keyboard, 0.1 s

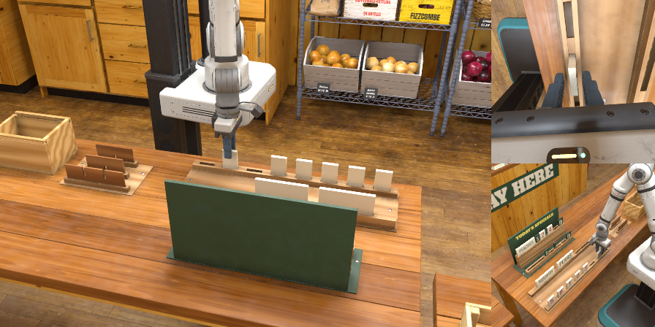R -61 808 1280, 0 100 0, -27 0 -96, 26. Base. Camera 885, -1 55 83, 100 2 0

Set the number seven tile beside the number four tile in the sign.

> f1
